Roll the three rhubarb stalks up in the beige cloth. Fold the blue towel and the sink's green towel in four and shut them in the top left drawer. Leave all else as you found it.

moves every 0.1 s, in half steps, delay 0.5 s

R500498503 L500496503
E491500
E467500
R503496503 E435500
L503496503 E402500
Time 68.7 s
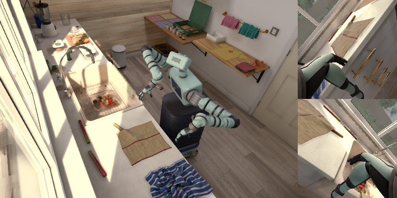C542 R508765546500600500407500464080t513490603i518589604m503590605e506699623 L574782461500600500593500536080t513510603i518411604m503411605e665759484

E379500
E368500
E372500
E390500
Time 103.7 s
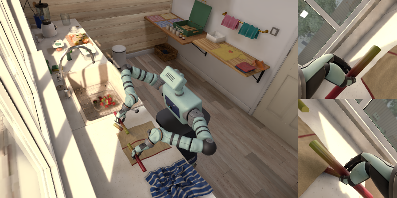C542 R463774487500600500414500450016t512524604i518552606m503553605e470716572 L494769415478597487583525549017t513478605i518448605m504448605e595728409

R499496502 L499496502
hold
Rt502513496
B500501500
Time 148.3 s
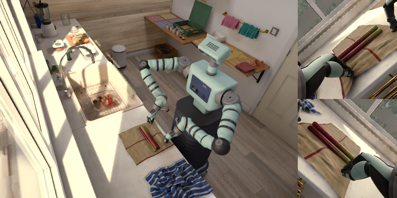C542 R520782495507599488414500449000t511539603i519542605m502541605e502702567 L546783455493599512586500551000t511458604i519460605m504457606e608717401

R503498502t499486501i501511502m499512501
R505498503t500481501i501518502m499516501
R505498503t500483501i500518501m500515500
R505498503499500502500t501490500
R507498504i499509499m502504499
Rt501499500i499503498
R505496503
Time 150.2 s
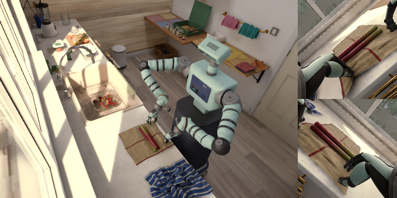C542 R522783496506599487414498449027t512520605i518559605m503560605e502704567 L546783455493599512586500551000t511458604i519460605m504457606e608717401

hold
R502502501
hold
Rt501500500
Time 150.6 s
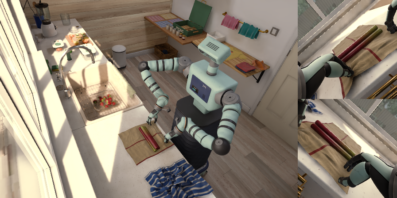C542 R522785496506599487414498449027t512520605i518559605m503560605e502705566 L546783455493599512586500551000t511458604i519460605m504457606e608717401

Rt501503500i500499501m500498501
Rt500505500i500496501m500496501
Ri500495500
Rt500505500i500493500m500495500
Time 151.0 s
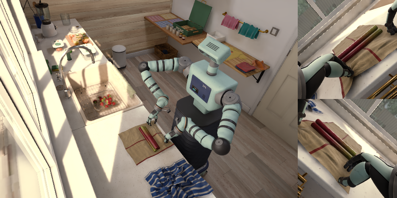C542 R522786496506599487414498449027t512520605i518559605m503559605e502705566 L546783455493599512586500551000t511458604i519460605m504457606e608717401

Rt500505500i500493499m500495500
Rt500505500i500494500m500495500
Rt500505500i500494500m500496501
Rt500505500i500495500m500496500
Rt500505500i499494500m500496501
Rt500505499i499494499m500495500
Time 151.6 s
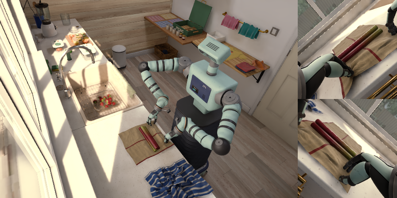C542 R522786496505599487414498449017t513525605i518554606m503555605e502705566 L546783455493599512586500551000t511458604i519460605m504457606e608717401

Rt500506500i500494499
Rt500506500i500493498m500495500
Rt500505500
Rt500501499i499498499m500495500
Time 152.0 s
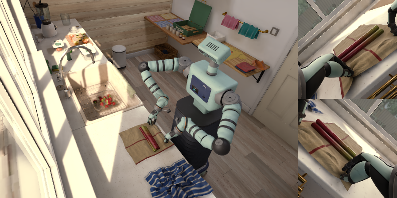C542 R522786496505599487414498449006t513530605i518547606m503550605e502705566 L546783455493599512586500551000t511458604i519460605m504457606e608717401

Rm500495500
Rm500495500
Rt500509498i500496499m500499500
Rt501517495i499491497m500498498
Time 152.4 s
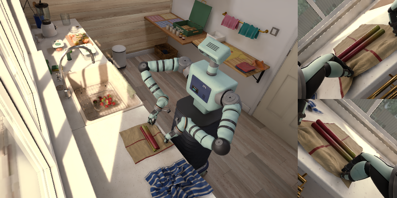C542 R522785496505599487414498449000t513533606i518544606m503546605e502705566 L546783455493599512586500551000t511458604i519460605m504457606e608717401

Rt502524491i499486494m501496497
Rt502525489i498484493
Rt503525489m501494497
hold
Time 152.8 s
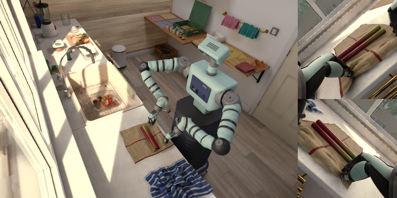C542 R522785496505599487414498449000t513531605i518544606m503542605e502705566 L546783455493599512586500551000t511458604i519460605m504457606e608717401

hold
hold
hold
hold
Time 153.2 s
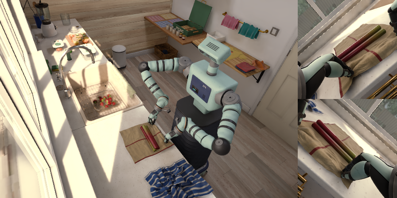C542 R522786496506599487414498449000t512534605i516544606m504543605e502705566 L547783455493599512586500551000t511458604i519460605m504457606e608717401

hold
hold
hold
hold
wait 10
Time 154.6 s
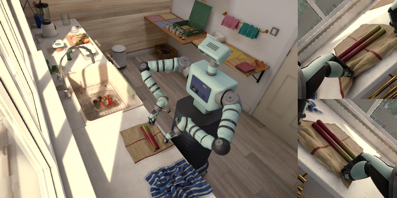C542 R522786496506599487414498449000t512534605i519542605m504543605e502705566 L546783455493599512586500551000t511458604i519460605m504457606e608717401

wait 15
R497492501503502495500 L497490498503502495500
R494482499506502490500 L491482495506502490500
R491476495508502486500 L488476493507502488500
R493472496509504485500 L486474492505504487500
R493470496509504485500 L486474492506504485500
R491474495508502486500 L486476492508502486500
R490478494508502486500 L485480491508502486500e490470501
R488482493506502485500 L483482490508502486500e485470505
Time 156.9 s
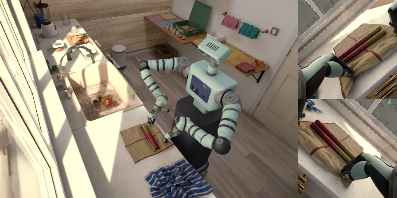C542 R521783495512599491413506450000t512535605i519542605m504544605e502701566 L545780454499599516587493549000t511458604i519460605m504457606e607712401

R486484492506502485500 L481482489506502485500
R485484494508504486500 L480484490506502485500
R484486492508502486500 L480486490507502488500
R485488491508502486500 L478486489507502488500
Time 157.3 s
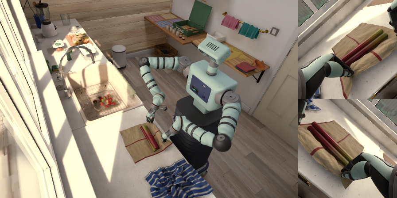C542 R519778494523597497414519453000t512535605i519542605m504544605e502693565 L542775452510597521586481546000t511458604i519460605m504457606e605705401

R485492491507502488500 L479488488506502485500
R485494491505502487500e502496485 L481492489506502485500
R484496492505502487500 L480496490507502488500
R485498494505502487500 L478500489507502488500
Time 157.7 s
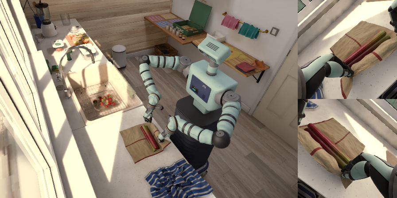C542 R516775492534594502416532456000t512535605i519542605m504544605e502689565 L537772450521594526584469544000t511458604i519460605m504457606e602701402

R485498494508502486500 L479500488505502487500
R486498492508500486500 L478502489505502487500
R486500492505500487500 L478504489505500487500
R485500494504502489500 L481506489505500487500
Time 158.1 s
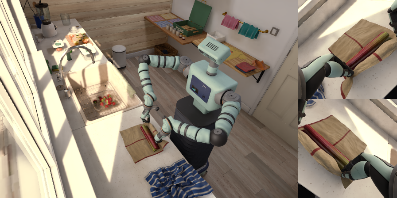C542 R512774490544590506419542460000t512535605i519542605m504544605e503688562 L532771447532590531581457540000t511458604i519460605m504457606e598700404

R485502494506502490500 L480506490506500490500
R486502492507502488500 L482508491506502490500
R485502494505500487500 L483512490504502489500
R487504495504500489500 L484514492504500489500
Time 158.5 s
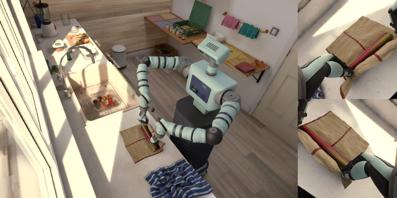C542 R509774488553584510424553463000t512535605i519542605m504544605e503690560 L527772445541584535576447537000t511458604i519460605m504457606e593702407

R487508495504502489500 L485520494504502489500
R488508493504502489500 L485522494504502489500
R489508496505502491500 L485522494503500490500
R490506497504502493500 L491518495502500492500
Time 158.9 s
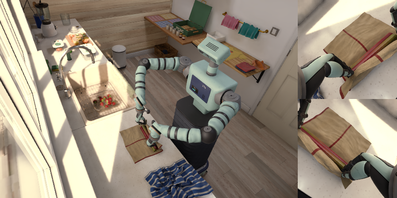C542 R506775487561578514429562466000t512535605i519542605m504544605e503694556 L523774442549578539571438533000t511458604i519460605m504457606e587705412

R497502498 L498508499502502497500
R503498499501500498500 L502500501
hold
Lt501505501i499498501m499500500
